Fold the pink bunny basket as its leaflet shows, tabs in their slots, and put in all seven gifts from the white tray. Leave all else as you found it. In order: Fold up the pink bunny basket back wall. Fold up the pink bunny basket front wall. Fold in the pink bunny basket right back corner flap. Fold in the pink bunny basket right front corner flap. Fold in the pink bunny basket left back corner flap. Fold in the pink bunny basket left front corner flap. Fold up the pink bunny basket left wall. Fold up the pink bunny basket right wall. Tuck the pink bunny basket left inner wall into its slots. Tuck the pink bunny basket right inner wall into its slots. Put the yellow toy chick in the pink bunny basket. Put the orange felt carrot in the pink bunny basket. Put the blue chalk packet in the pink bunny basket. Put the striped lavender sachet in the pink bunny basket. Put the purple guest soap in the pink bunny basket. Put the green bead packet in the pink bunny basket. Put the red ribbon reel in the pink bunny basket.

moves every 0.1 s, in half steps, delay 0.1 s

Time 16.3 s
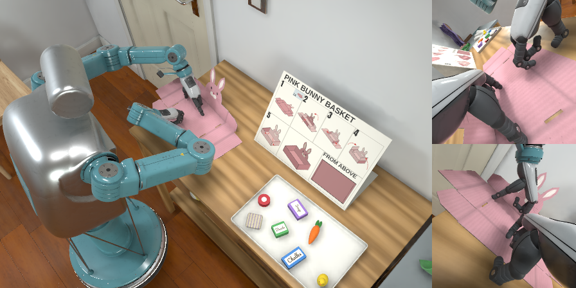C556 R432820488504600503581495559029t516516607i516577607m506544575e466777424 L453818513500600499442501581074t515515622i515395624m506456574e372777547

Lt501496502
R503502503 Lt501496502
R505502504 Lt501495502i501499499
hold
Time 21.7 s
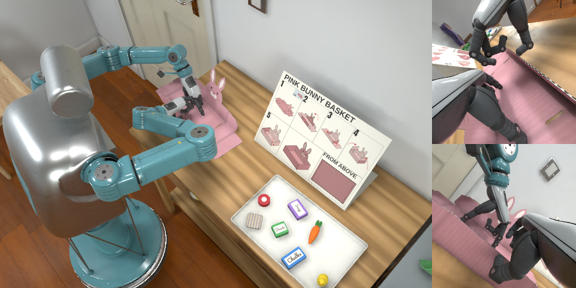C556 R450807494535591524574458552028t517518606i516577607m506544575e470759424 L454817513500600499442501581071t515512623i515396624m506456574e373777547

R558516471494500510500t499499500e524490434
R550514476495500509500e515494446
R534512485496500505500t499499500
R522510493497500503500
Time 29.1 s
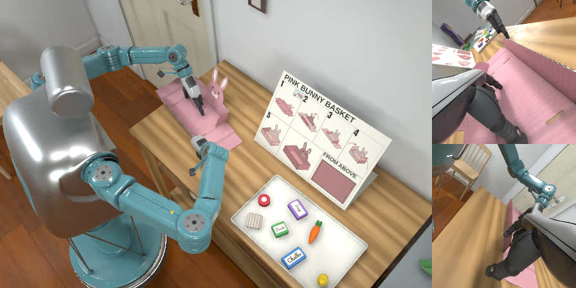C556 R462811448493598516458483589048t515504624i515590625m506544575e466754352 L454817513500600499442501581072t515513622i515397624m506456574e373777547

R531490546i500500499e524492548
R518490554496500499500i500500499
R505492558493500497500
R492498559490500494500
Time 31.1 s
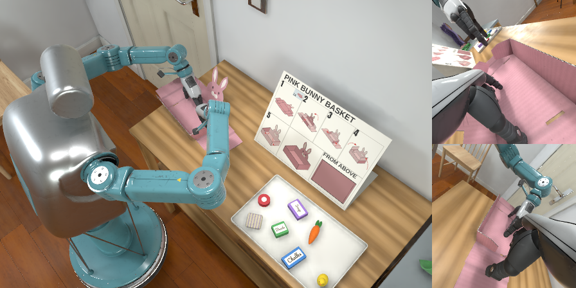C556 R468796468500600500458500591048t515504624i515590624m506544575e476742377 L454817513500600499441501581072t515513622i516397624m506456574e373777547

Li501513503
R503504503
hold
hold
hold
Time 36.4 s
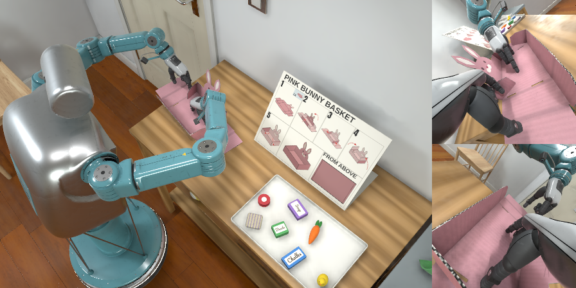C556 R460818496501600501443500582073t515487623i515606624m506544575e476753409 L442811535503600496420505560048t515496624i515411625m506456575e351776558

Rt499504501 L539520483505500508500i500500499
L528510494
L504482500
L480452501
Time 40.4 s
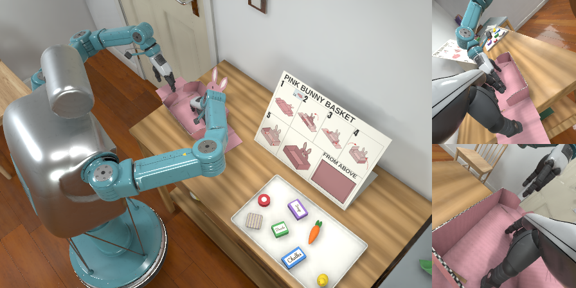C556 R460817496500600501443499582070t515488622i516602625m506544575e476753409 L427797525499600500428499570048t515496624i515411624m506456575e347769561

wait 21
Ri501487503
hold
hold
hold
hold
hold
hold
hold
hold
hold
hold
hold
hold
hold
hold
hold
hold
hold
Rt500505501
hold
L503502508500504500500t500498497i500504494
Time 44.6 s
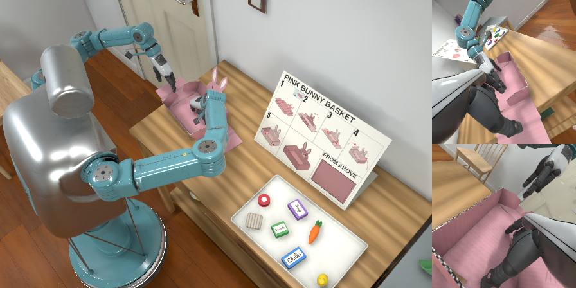C556 R460817496500600501443499582070t515488622i516602625m506544575e476753409 L427797525499600500428499570048t515496624i515411624m506456575e347769561

L510500530497514497500t500493492i500509486
L516504551496522494500t500488483i501510484
L510522562496524494500t500492488i500503492
L501540563495520496500t500497492i501502496
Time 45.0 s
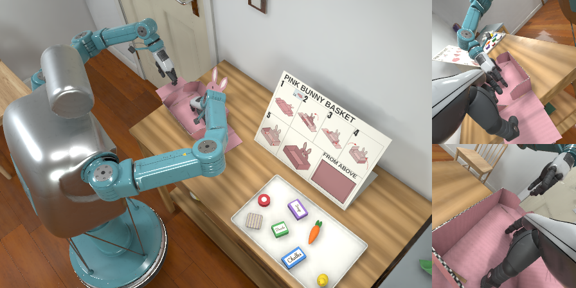C556 R460817496500600501443499582070t515488623i516602625m506544575e476753409 L430798532501600498437503577032t516486612i516421610m506456575e348770561

L486558557t499501500i500501499
L481566544500504500500t500497501i501505498m500500498
L483564532t500499499i500499500m500500499
L490558520t500495498i500503499m500500499e484514498
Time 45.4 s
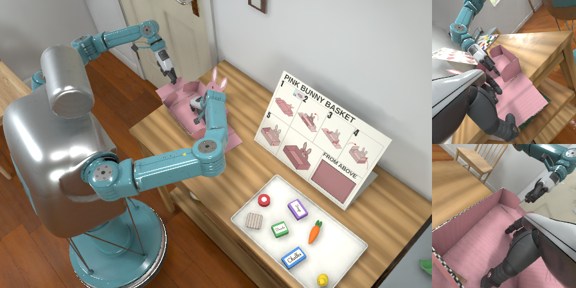C556 R460817496500600501443499582070t515488623i516602625m506544575e476753409 L427810543502600495443505582029t515484610i516424608m506456574e346774560

L496552509t501500497i500499500m500500501
Rt499504500 L499542502
L503524499t500501499
hold
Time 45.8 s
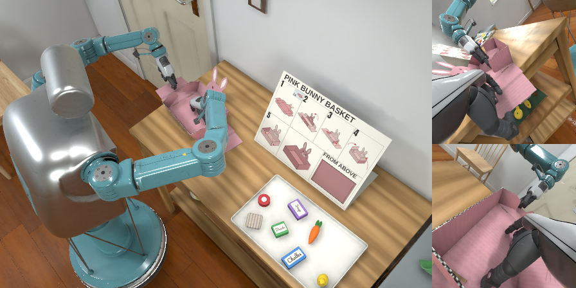C556 R460817496500600501443499582070t515488622i516602625m506544575e476753409 L426820544502600496443505582029t516483607i516423608m506456574e344777559

Rt499505501
hold
Ri500488503
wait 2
Ri500488502
hold
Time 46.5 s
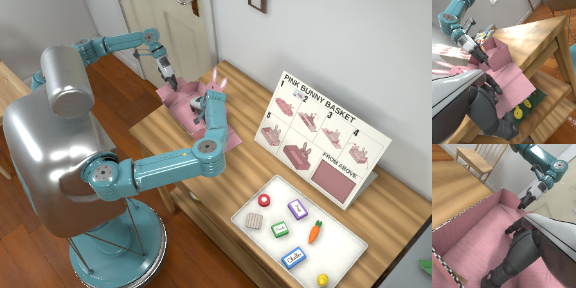C556 R460817496500600501443499582070t515488622i515602625m506544575e476753409 L426820544502600496443505582029t516483607i516423608m506456574e344778559

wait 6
Ri501488503
L502504501
L503510497501500498500
L506512496
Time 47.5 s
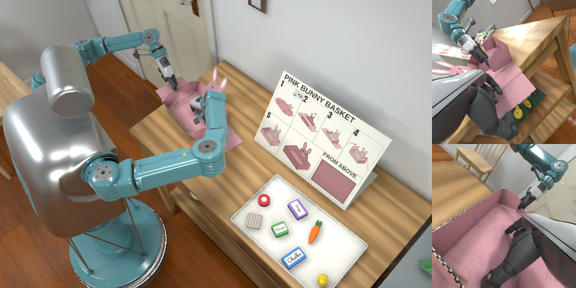C556 R460817496500600501443499582070t515488622i515602625m506544575e476753409 L426820544502600496443505582029t516483607i516423608m506456574e344778559

L507508494
L507504492
L508502490
L507502492
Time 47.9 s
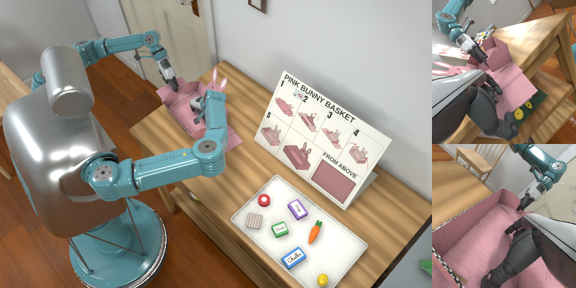C556 R460817496500600501443499582070t515488622i515602625m506544575e476753409 L427821543503600496443505582028t516483607i516424607m506456574e344779559

L506498496i499499500
L505494498496500499500
L503486499490500494500
L503480499485500490500
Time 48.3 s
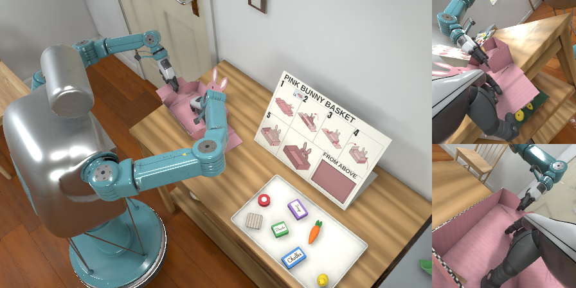C556 R460817496500600501443499582070t515488622i515602625m506544575e476753408 L427820542504600495443507582030t516485607i516423607m506456574e345779559

L503470499478500485500
L505462498473500481500t500498499
L507456494473500481500
L510452491473500481500
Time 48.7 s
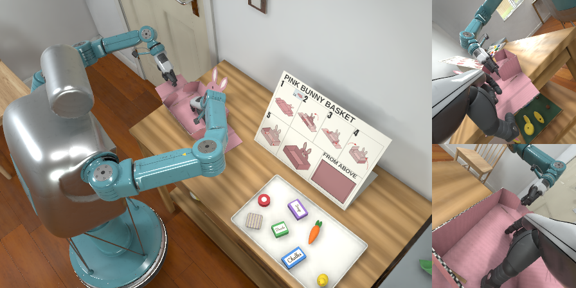C556 R460817496500600501443499582070t515488622i515602625m506544575e476753408 L428813541515597479444526579030t516484607i516423607m506456574e342780559

Rt500505501 L515450484476500484500
L518452477482500486500t499498499e502498501
L522454470488500491500t499500500
L526458467t500501500
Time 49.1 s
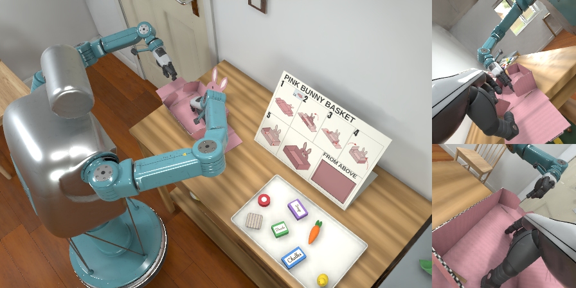C556 R460817496500600501443499582069t515488622i516602625m506544575e476753409 L431802537526590465448543574028t516482606i516423607m506456574e341781558

L532464463
L534472455501500503500
L539478449505500504500
Ri500488502 L543484444505500504500
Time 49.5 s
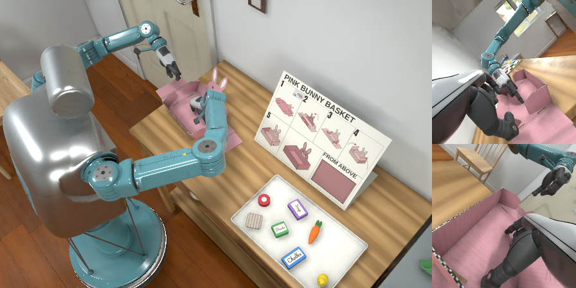C556 R460817496500600501443499582069t515488622i516602625m506544575e476753409 L437795528525590465448543574029t516483607i516423607m506456574e346779558

L543490446
L539500449502500501500e536496490
L536510452e532500489
L533518459e527508487
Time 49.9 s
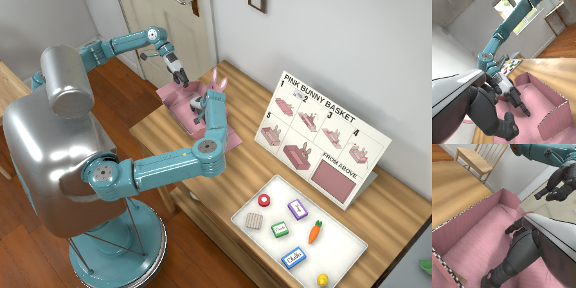C556 R460817496500600501442499582070t515488622i515602625m506544575e476753409 L445794516523591467447540575029t516483607i516423607m506456574e355778556

L526526467e520514486
L520534476e513514488
L515536484504500501500
L507518494509500505500
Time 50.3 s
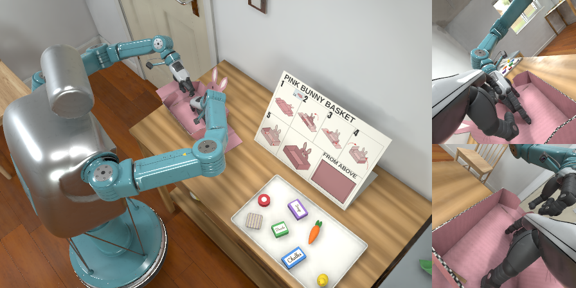C556 R460817496500600501442499582070t515488622i515602625m506544575e476753409 L450799510523592467447540575029t516483607i516423607m506456574e360780553

L496476509513500510500
L487440523516500513500
L478430534518498514500
L479444533516498513500
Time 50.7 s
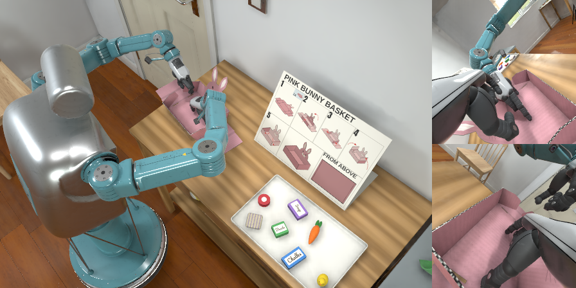C556 R460817496500600501442499582069t515488622i515602625m506544575e476753409 L448793512517596477445528578029t516483607i516423607m506456574e362775554

L488472519510500508500
L497494507
Ri501488503 L501502503
hold
hold
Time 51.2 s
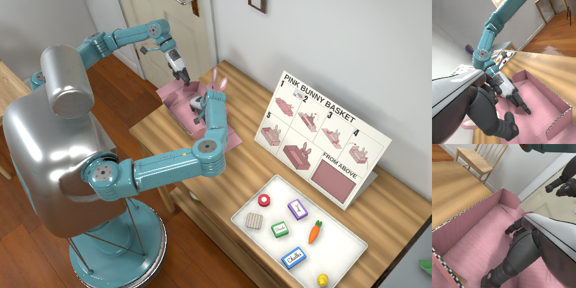C556 R460817496500600501442499582069t515488622i515602625m506544575e476753409 L446787516512598483443521580029t516483607i516423607m506456574e363768556

hold
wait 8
L481510533505500504500
L458516565508500507500
L445520581510500508500e448492523
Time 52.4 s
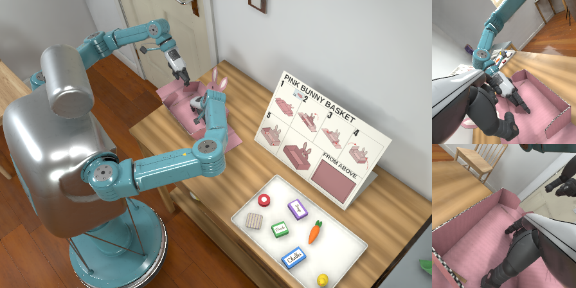C556 R460817496500600501443499582069t515489622i515601625m506544575e476753409 L444788518511598485443519580029t516483607i516423607m506456574e361768557

L445522580510500508500e450490519
L448524578510502508500e454494514
L450530573510502508500e457500511
L460554559508500507500e463512507
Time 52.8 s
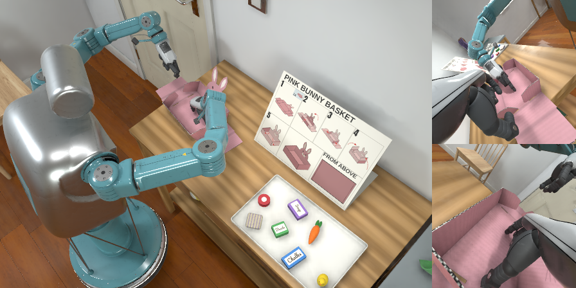C556 R460817496500600501443499582069t515489623i516601625m506544575e476753409 L432792535506599491443511581029t516483607i516423607m506456574e351767561

L475578542e470522501
L489592522503500503500
L497592507
L502560501
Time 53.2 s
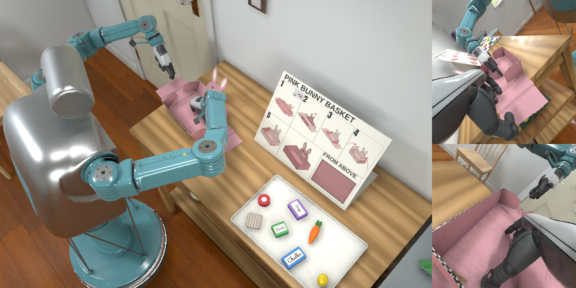C556 R460817496500600501443499582069t515489623i516601625m506544575e476753408 L426806545503600495443506582029t516483607i516423607m506456574e344771561

L502522501
hold
hold
L502502501
hold
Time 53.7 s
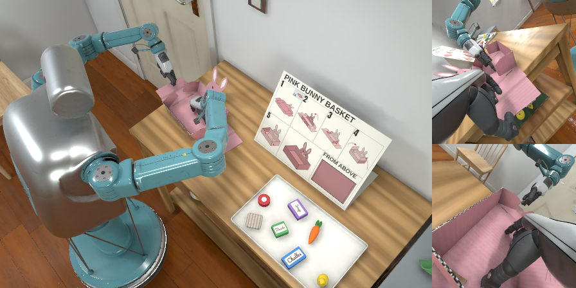C556 R460817496500600501443499582069t515489623i516601625m506544575e476753409 L426814545503600496443505582029t516483607i516423607m506456574e344774561

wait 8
Ri500489502
hold
L502510501
Ri500488502 L503520499501500498500
L503530499
L503532499
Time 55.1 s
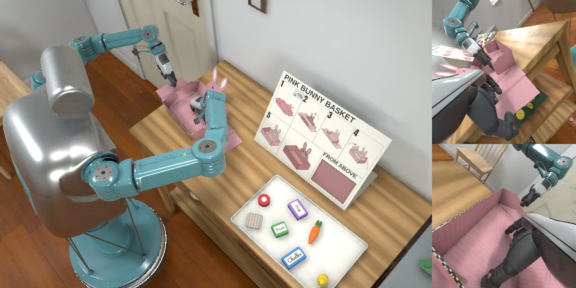C556 R460817496500600501442499582069t515489623i515602625m506544575e476753409 L426816545504600496443505582029t516483607i516423607m506456574e344775560

L503528497
L505520493
L507512494
L507506494
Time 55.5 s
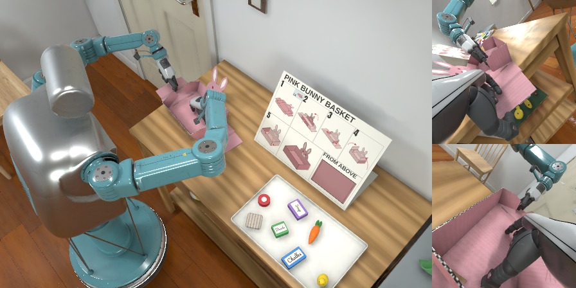C556 R460817496500600501442499582069t515489623i515602625m506544575e476754409 L426821544504600496443505582029t516483607i516423607m506456574e344777560

L507502492
L511502489
L509500493i500499501
L505498498
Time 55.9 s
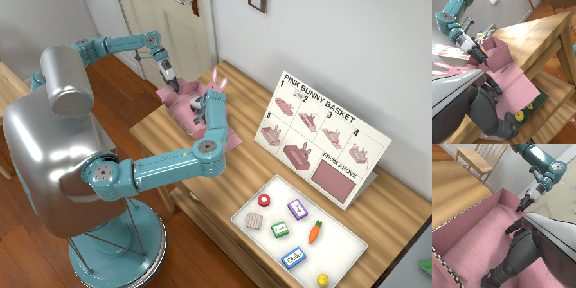C556 R460817496500600501442499582069t515489623i515601625m506544575e476754409 L428821542504600496443505582028t516483607i516424607m506456574e345778559

L502492501494500498500
L502484501488498493500
Ri501488503 L501474503482498486500
L501466503477500482500
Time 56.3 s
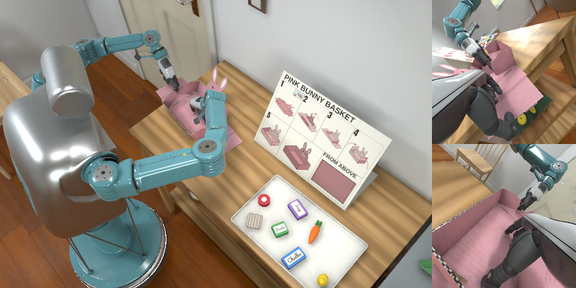C556 R460817496500600501442499582069t515489623i515601625m506544575e476754409 L428819541507599490442512581029t516483607i516422608m506456574e344778559

L503462499473500481500
L506456496473500481500
L510454491474500484500e494502500
L513452484478500485500
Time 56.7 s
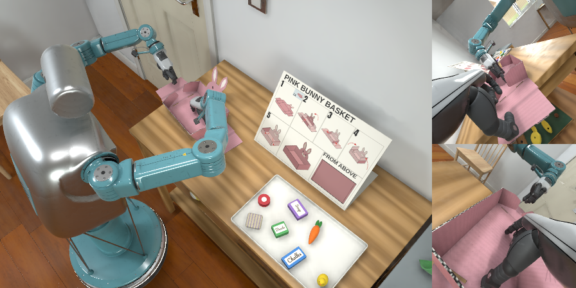C556 R460817496500600501443499582069t515489623i515601625m506544575e476754409 L429809540521594472446535576029t516483607i516422608m506456574e341780559

L520454476485500490500
L525458469491500495500
L529462464498500499500
L528466461
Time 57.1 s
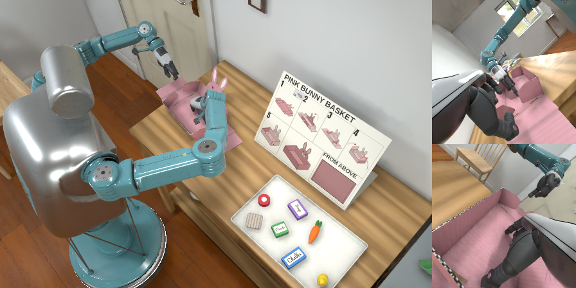C556 R460817496500600501443499582069t515489623i516601625m506544575e476753408 L433799534527589463448545573029t516483607i516422608m506456574e342779559

L534472455505500504500
L540480447507500505500
L543488444505500504500e543488493
L540496447e540492492
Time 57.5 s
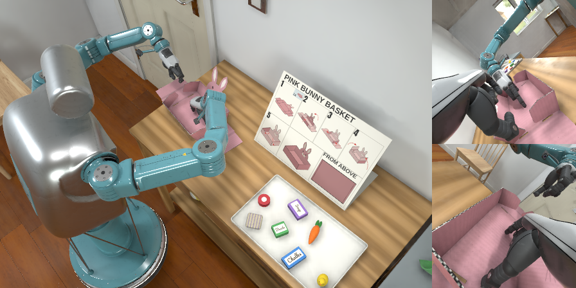C556 R460817496500600501443499582069t515489623i515601625m506544575e476753409 L441794523524591467447541574029t516483607i516422608m506456574e349777558

L539506451e535500488
L535516454
L530522462
L524530471
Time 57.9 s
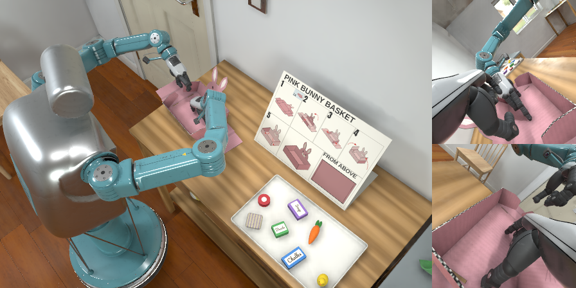C556 R460817496500600501443499582069t515489623i515601625m506544575e476753409 L448795513523591467447541575029t516483607i516422608m506456574e357777556

L516534481502500501500
L511532489505500504500
Rt499504500 L501498503510500506500
L492454514515500510500
